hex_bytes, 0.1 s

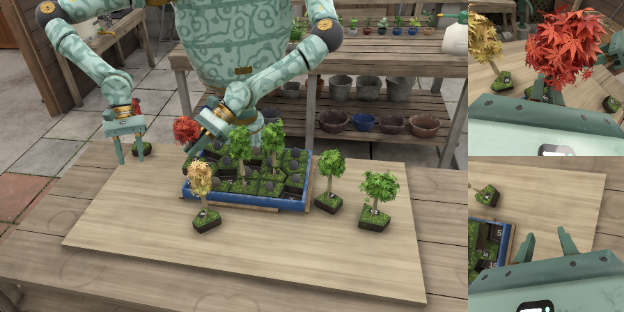R -354 645 842, 7 87 -49, -99 0 -14, 46. L -175 613 818, -72 47 -51, -59 -3 81, 10. Base. Camera 794, -5 62 79, 100 9 0

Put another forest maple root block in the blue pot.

80080080080080080095779C8058428118087E6EEC800800800
